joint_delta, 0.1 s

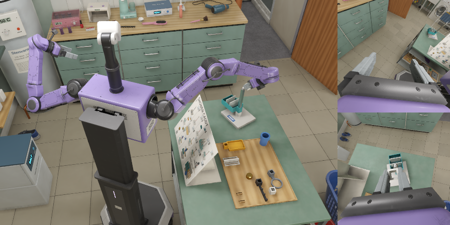R joints 135 30 -44 63 82 -99 91, 517 -567 293, 38 50 -78, 80 -61 1, 25. L joints 146 126 87 121 74 124 -63, 316 452 419, 61 -50 -62, -57 -82 10, 94. Torso joints 831. Base. Camera -881 -658 1419, 65 28 -70, 36 -93 -3

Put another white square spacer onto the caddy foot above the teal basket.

R498495503502501504501490 B500500500
